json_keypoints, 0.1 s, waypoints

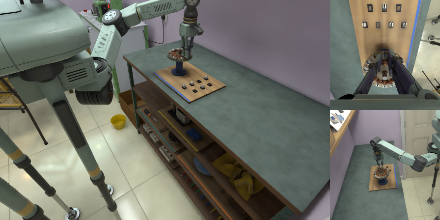R 730 33 154, 0 0 -100, -100 6 0, 16. Base. Camera 103 -601 545, 45 59 -67, 80 -60 0
{"arm": {"points": [729.4, 32.4, 274.3, 747.7, 31.6, 154.4, 711.6, 33.7, 154.3]}, "base": [0.0, 0.0, 0.000]}

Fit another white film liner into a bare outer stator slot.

{"arm": {"points": [730.2, 32.6, 275.0, 751.4, 31.5, 155.0, 709.7, 33.9, 154.9]}, "base": [-0.4, 0.0, 0.000]}
